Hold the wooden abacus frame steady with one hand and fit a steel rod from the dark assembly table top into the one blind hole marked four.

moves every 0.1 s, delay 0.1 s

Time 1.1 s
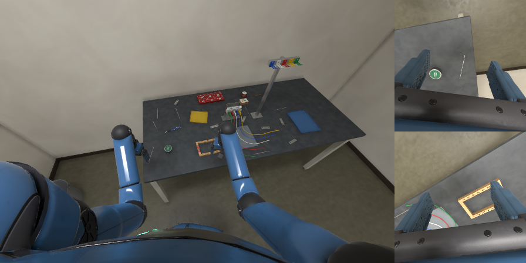C553 R533695356500600500401500514094e547647278 L420689346500600500401500514094e442654273

hold
B501500499
B504499498
R500500500 B508498497
B512498495
B515498492
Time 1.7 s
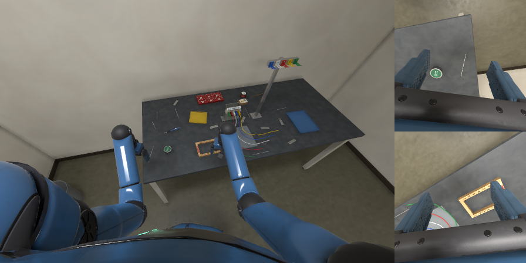C553 R533695356500600500401500514094e548647279 L420689347500600500401500514094e442654275

B519497491
B522496490
B525495488
B528494487
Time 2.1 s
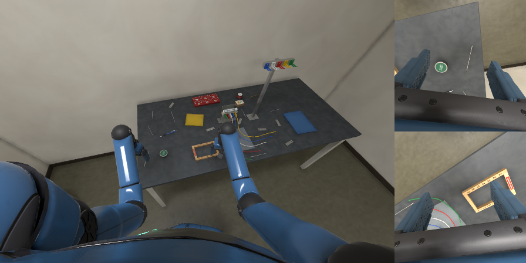C553 R533695356500600500401500514094e548647279 L420689347500600500401500514094e442654275

B530494486
B532494485
B533494484
B535493483
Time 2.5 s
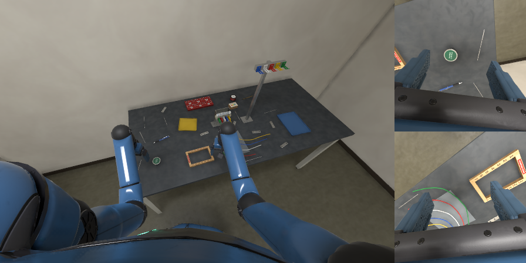C553 R533695356500600500401500514094e547647278 L420689347500600500401500514094e441654273

B536493483
B536493483
B535493483
B535493483
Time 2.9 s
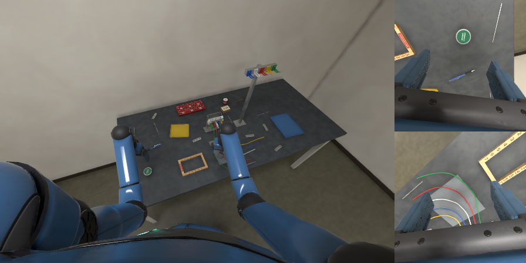C553 R533695356500600500401500514094e547647278 L420690346500600500401500514094e442654273

B534494484
B532494484
B530494485
B529495487
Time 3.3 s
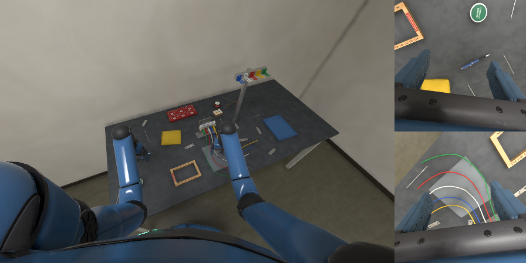C553 R533695356500600500401500514094e548647279 L420689346500600500401500514094e442654275

B527495488
B523495489
L500499499 B520496490
B517497492
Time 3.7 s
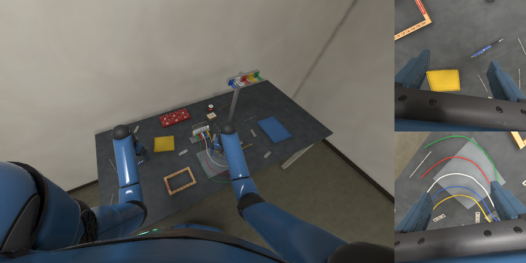C553 R533696355500600500401500514094e547647277 L420690346500600500401500514094e442654273

B513498494
B509499496
B505499497
hold
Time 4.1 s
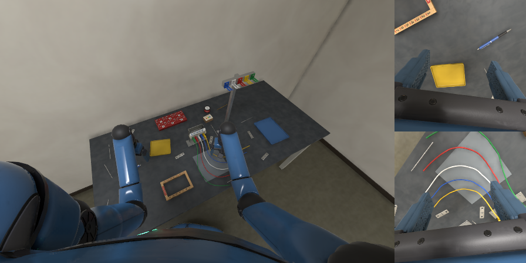C553 R533696355500600500401500514094e547647277 L420689346500600500401500514094e441654273

hold
R496501495500494500460 L496502493500499500460
R491504493500487500460 L491505487500498500460
R488507490500483500460 L486508483500498500460
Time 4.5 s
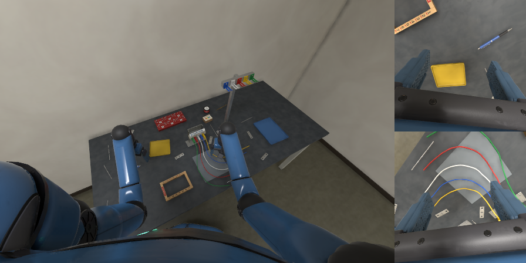C553 R532696355500600500400500510094e547647277 L419690345500600500401500513094e441654273

R485509488500482500500 L484509481500498500460
R484509487500482500460 L483510478500498500460
R485509487500482500473 L483510477500498500469
R484509487500481500500 L483510477500498500500
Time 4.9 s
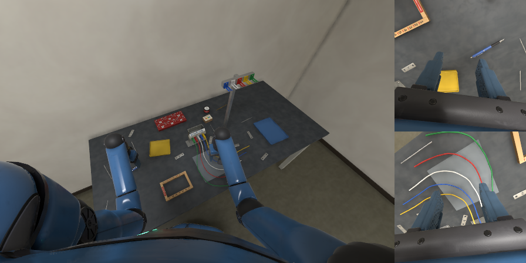C553 R526699350500600500401500483054e546649273 L412694337500600500400500510047e442655266

R484509487500481500500 L483510478500498501500
R485509487500481501500 L483510479500498501500
R485509488500482501500 L484510478500498500500
R484509488500482500500 L483510478500498500500
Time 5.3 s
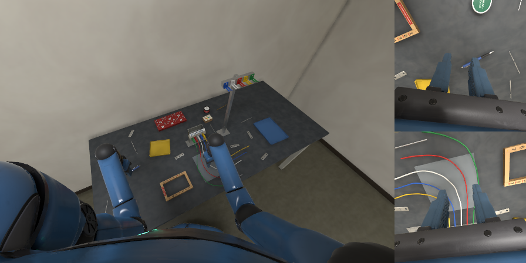C553 R519704344500600500411500455040e544651269 L405698327500600500400500507030e444656260

R484510487500481500500 L483510478500497500500
R485510487500482500500 L483511478
R485509488500482500500 L484511478500498501500
R485510488500481500500 L484511479499498501500
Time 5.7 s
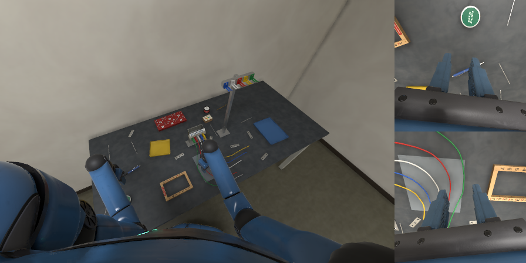C553 R513707340500600500425500434040e543652265 L398702319501600501400501503030e446656255

R485511488500482500500 L484512479499498501500
R485511488500482500500 L484513479500497500500
R486511489500481501500 L484513479
R486513489500481501500 L484514479500498500500
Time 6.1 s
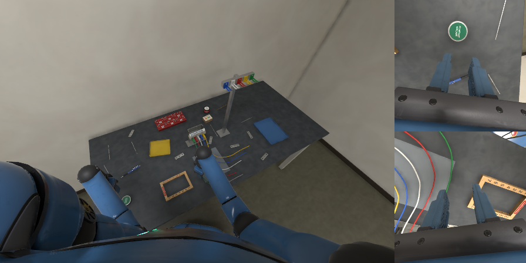C553 R506713334500600500449500414040e542652263 L390709308500600500400500500030e448656253

R486514488500482500500 L484515480500498501500
R487514489500482500500 L485516481500498501500
R488515490500481500500 L486517482499498500500
R489516491500482500500 L487518483499497500500
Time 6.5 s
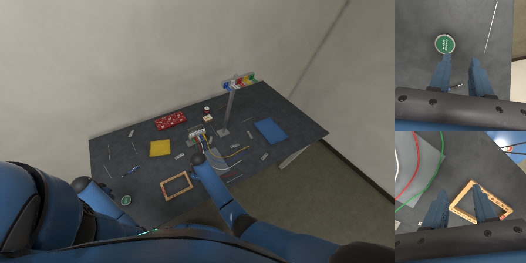C553 R500719329500600500476500403040e541653261 L383716299500600501400500497030e448656253

R489517492500482500500 L487520483500497501500
R490518492500481500500 L488521484500498501500
R491518492500481501500 L488522485500498500500
R491518493500482501500 L489522486500498500500
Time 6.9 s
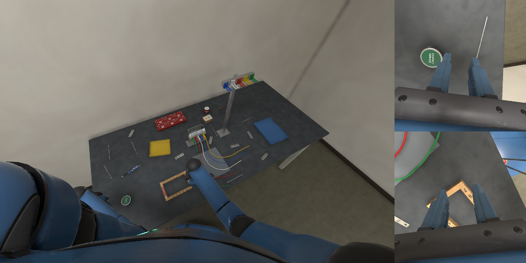C553 R495726325500600500501500400040e539652260 L378723292500600500400500493030e447656254

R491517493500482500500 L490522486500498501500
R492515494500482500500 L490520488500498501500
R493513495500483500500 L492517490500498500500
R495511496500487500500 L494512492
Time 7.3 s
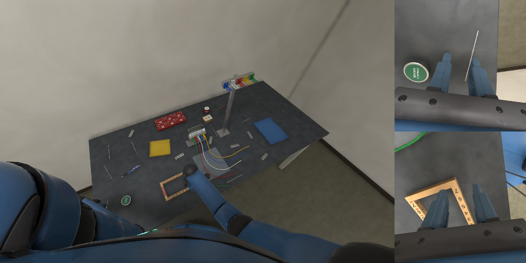C553 R491734322500600500529500404040e537652261 L373733286500600501400500490030e444656255

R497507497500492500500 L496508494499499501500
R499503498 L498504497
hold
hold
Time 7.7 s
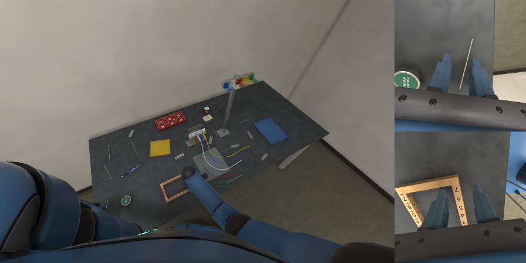C553 R489738321500600500545500411040e536651262 L371739283500600500401500488030e442656255

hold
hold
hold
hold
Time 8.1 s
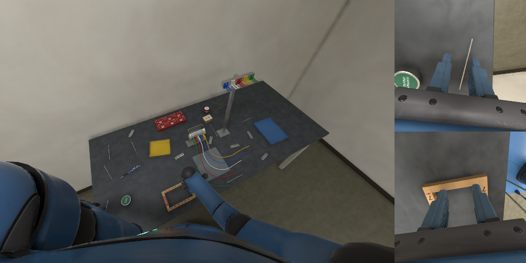C553 R489738321500600500545500411040e536651262 L371739283500600500401500488030e442656255

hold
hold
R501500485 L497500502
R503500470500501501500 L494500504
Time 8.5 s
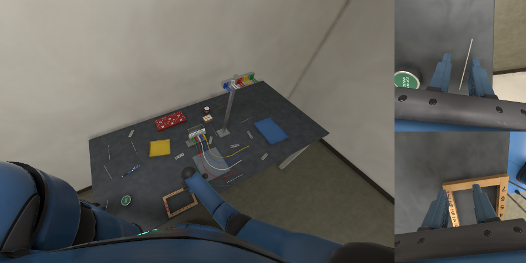C553 R489738321500600500545500411040e536651262 L371739283500600500401500488030e442656255

R505500462500502501500 L492500504501500499500
R504500462501502500500 L493500503
R504500468500502500500 L493499503
R503500477 L496500503
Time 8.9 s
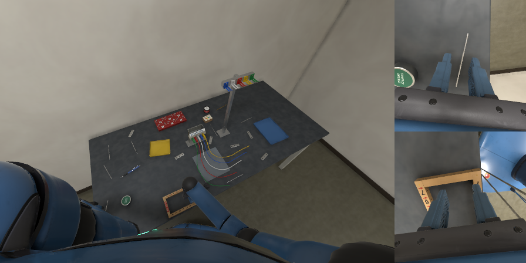C553 R491738306500600501543501410040e543655250 L367739285501600501401501488030e438656257

R501501489 L497500502
R500501497
hold
hold
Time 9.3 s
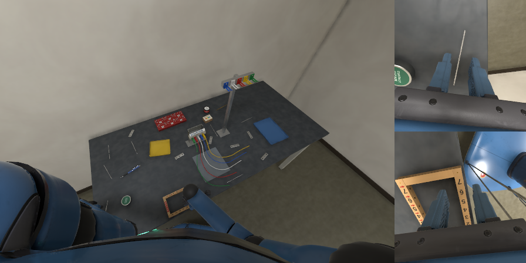C553 R492738300499600500542500409040e547656246 L366739286501600501401501488030e437656257

R500507500 L501507499
R500514500 L501514499
R500517500500500499500 L500518500
R500517500 L500518500499500501500
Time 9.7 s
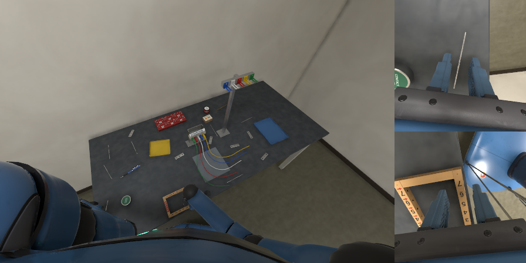C553 R491741300499600500542500409040e546656247 L366742286501600501401501488030e436656258

R500514500 L500515500
R500510500 L500511500
R501505499 L500505500
hold
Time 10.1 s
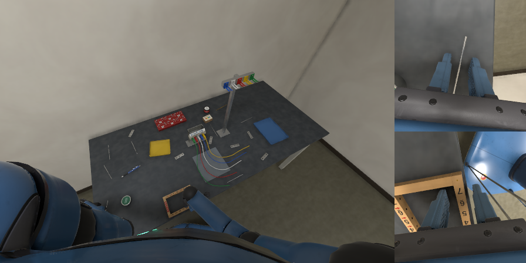C553 R492747299500600500542500409040e544655249 L366749285500600500401500488030e433655259

R500500500
hold
R500500500500500500460 L501501500500500500470
hold
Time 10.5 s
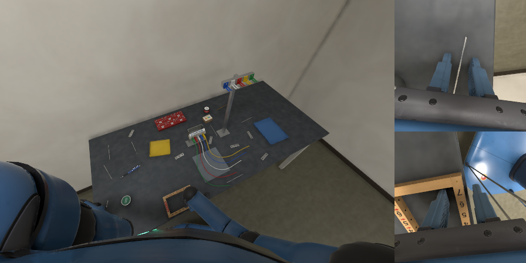C553 R491748300500600500542500409040e543655249 L366749286500600500401500488030e433655259

hold
hold
hold
hold
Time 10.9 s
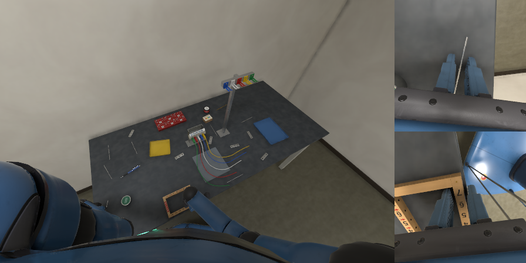C553 R491748300500600500542500409019e543655249 L366749286500600500401500488013e433655259

hold
hold
hold
hold
L498493500500506500500
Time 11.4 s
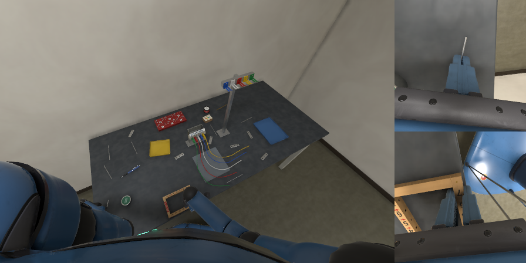C553 R492748300500600500542500409013e543655249 L366749286500600500401500488002e433655259

L499485500500512500500
L504479502500516500500
L509478506500518500500
L515482510500518500500
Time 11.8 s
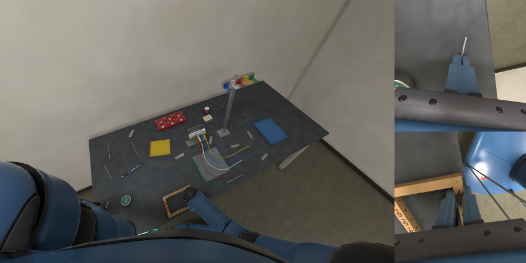C553 R492748299500600500542500409013e544655249 L367745286500600500400500500002e437656258

L520488513500518500500
L522493514500518500500
L522495515500518500500
L523496515500518499500
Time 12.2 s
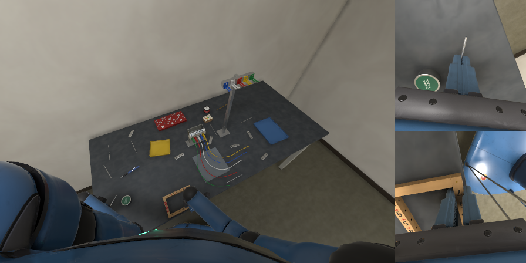C553 R492748300500600500542500409013e543655249 L375737291499600500405499532002e443656255

L523498515500518499500
L522498515501518500500
L523498515501518500500
L523499515500518500500
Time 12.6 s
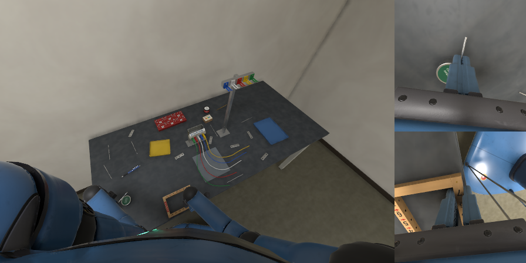C553 R492748299500600500542500409013e544655249 L385736298499600500418500557002e448656253

L523499515500518499500
L523499515500518499500
L523500515500518500500
L523500515501518500500
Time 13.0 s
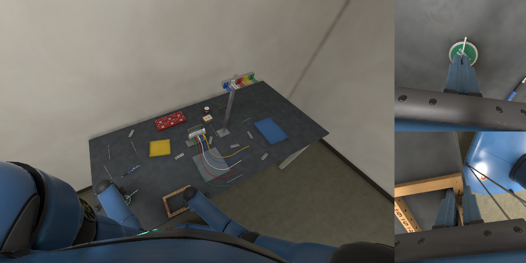C553 R492748299500600500542500409013e543655249 L395736305500600500437500577002e450656250

L523499515501518499500
L523500515500518499500
L522500515500518500500
L522500516500518500500
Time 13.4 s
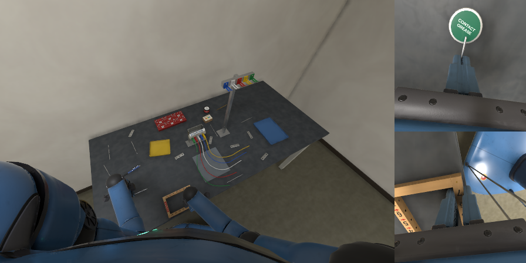C553 R492748300500600500542500409013e543655249 L404736311500600500458500591002e451656249

L523500516500518499500
L523500515501518499500
L523500515501518499500
L523500515500518500500
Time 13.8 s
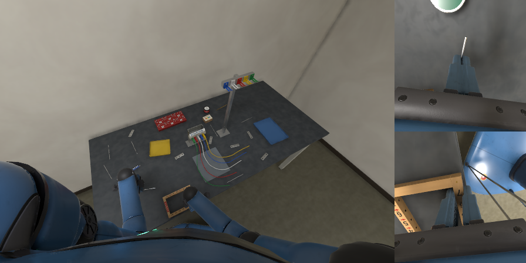C553 R492748299500600500542500409013e544655249 L416736318500600500488500599002e450656249

L523500515500518500500
L523501515500518499500
L523501515500518499500
L523501515500517500500
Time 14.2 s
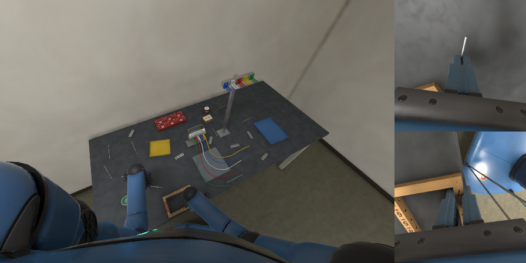C553 R492748300500600500542500409013e543655249 L426736325500600500516500599002e448656251

L523501515500517500500
L523501515501518499500
L523501514501518499500
L523502515500518500500
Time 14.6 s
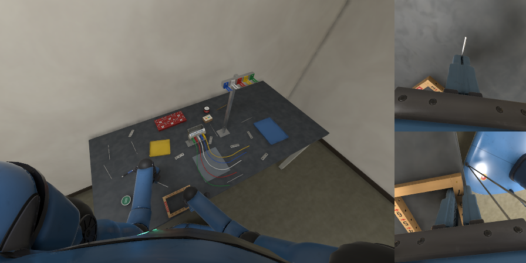C553 R492748299500600500542500409013e543655249 L436737332500600500542500591002e447656255

L523502515500518500500
L523503514500518499500
L523505513500518499500
L523507513500518500500
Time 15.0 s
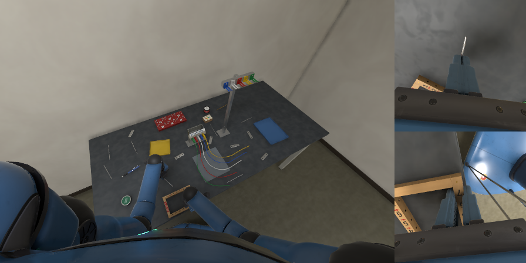C553 R492748299500600500542500409013e544655249 L445738337500600500563500578002e447656262

L521510510500518500500
L515513505500518499500
L508516500500517499500
L503514498501513500500
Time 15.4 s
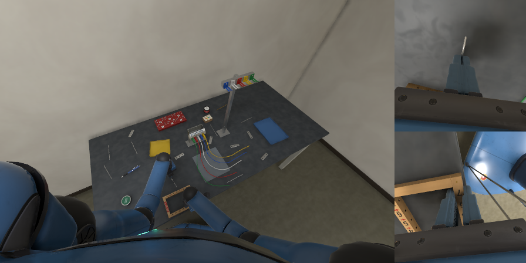C553 R492748299500600500542500409013e543655249 L455742342500600500582500557002e449655268

L502509498501508500500
L501504498
hold
hold
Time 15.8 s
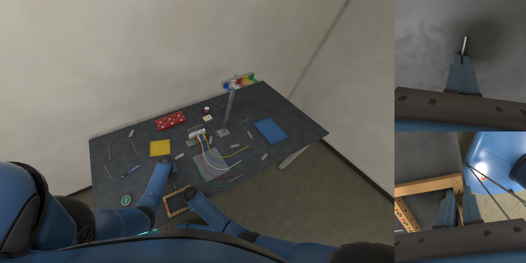C553 R492748300500600500542500409013e544655249 L457747342500600500591500542002e449655269

hold
L501500499
L502501497
L502501496
L502500495
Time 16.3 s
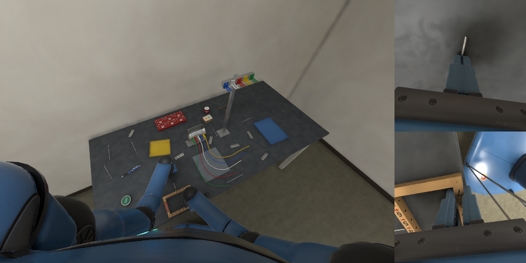C553 R492748299500600500542500409013e544655249 L457747341500600500591500542002e449655269

L502499495
L502499496
L502500497
L502500497
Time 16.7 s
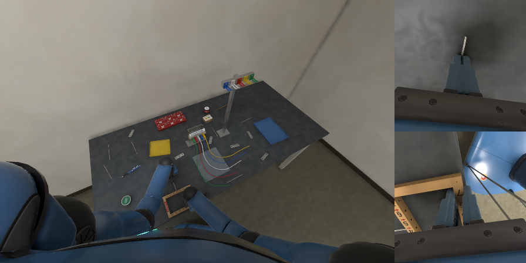C553 R492748300500600500542500409013e543655249 L458747339500600500591500542002e449655267

L502500496
L502500495
L502500496
hold
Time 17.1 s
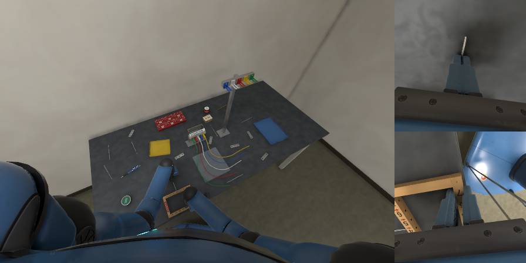C553 R492748300500600500542500409013e543655249 L459747337500600500591500542002e449656265

hold
hold
L502500496500500500509
L504500490
L507500485
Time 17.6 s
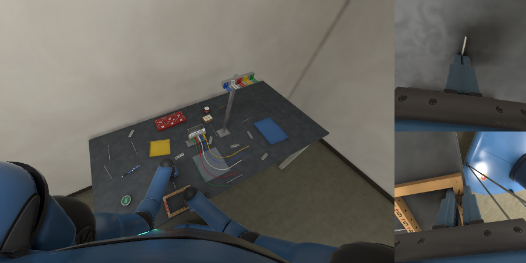C553 R492748299500600500542500409013e544655249 L459747336500600500591500542002e449656264

L508499483
L508499482
L508500482
L508500484
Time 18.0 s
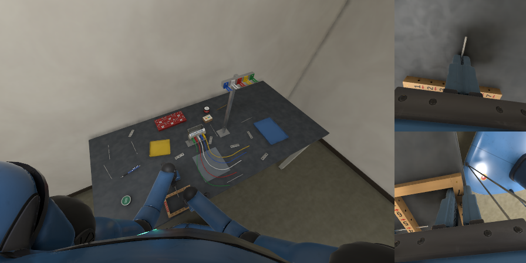C553 R492748300500600500542500409013e543655249 L462747329500600500591500542003e448656257

L506500487
L503500493
hold
L500500500
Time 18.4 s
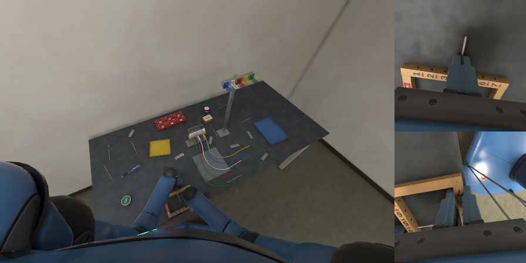C553 R492748300500600500542500409013e543655249 L465747324500600500591500542002e447656252

hold
L500500500500500500514
hold
hold
hold
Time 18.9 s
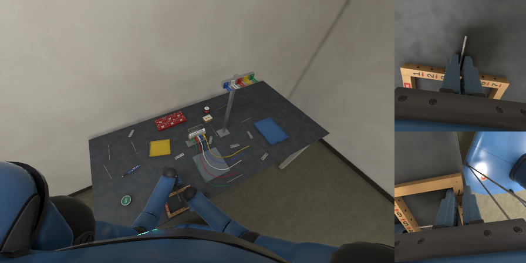C553 R492748300500600500542500409013e543655249 L465747324500600500591500542016e447656252

hold
hold
hold
L494500514
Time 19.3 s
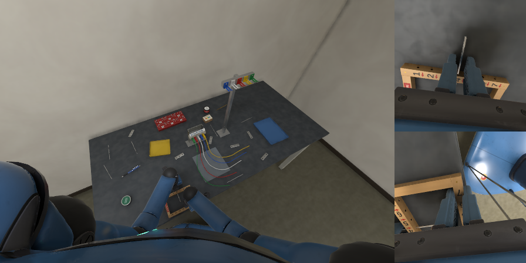C553 R492748299500600500542500409013e543655249 L465747324500600500591500542016e447656252

L488501527
L488501526
L491501518
L496500509
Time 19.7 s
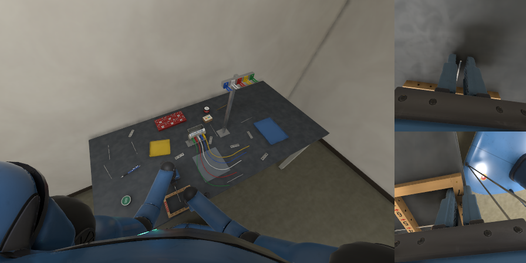C553 R492748299500600500542500409013e543655249 L461748333501600500591500542016e449656260

hold
hold
hold
L500500500
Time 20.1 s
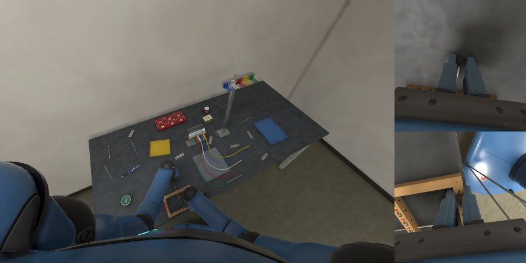C553 R492748300500600500542500409013e543655249 L460748334500600500591500542016e449656263

L500500501500500500484
hold
hold
L500500499
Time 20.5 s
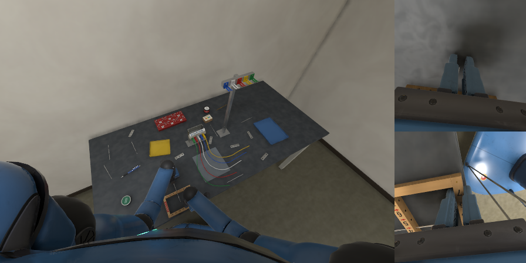C553 R492748299500600500542500409013e543655249 L460748335500600500591500542005e449656262

hold
hold
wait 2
L503500492
L507500485
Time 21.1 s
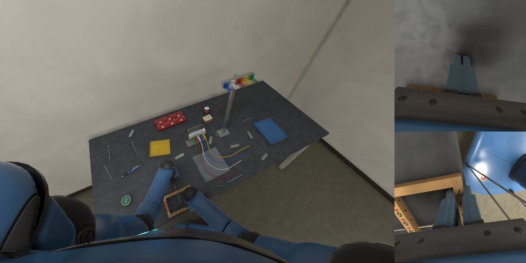C553 R492748299500600500542500409013e543655249 L460748334500600500591500542002e449656262

L507499485
L505499490
R500500500 L502500495
hold
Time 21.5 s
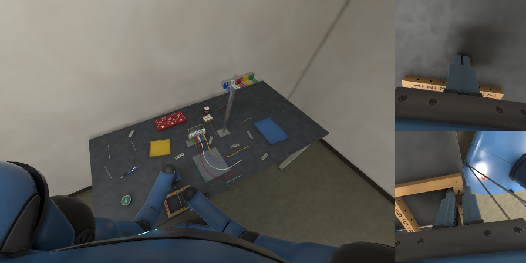C553 R492748300500600500542500409013e543655249 L463748329500600500591500542002e448656257

hold
L501500498
L502500496
L503500494
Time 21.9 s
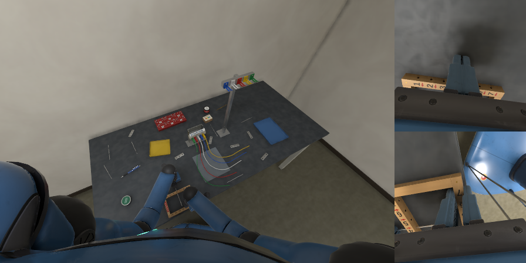C553 R492748299500600500542500409013e543655249 L463748328500600500591500542002e448656256

L503500494
L503500495
L502500496
hold
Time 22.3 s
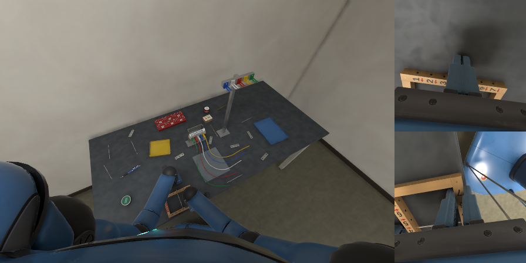C553 R492748300500600500542500409013e543655249 L464748326500600500591500542002e448656255

hold
hold
L501500498
L502500496
L502500496
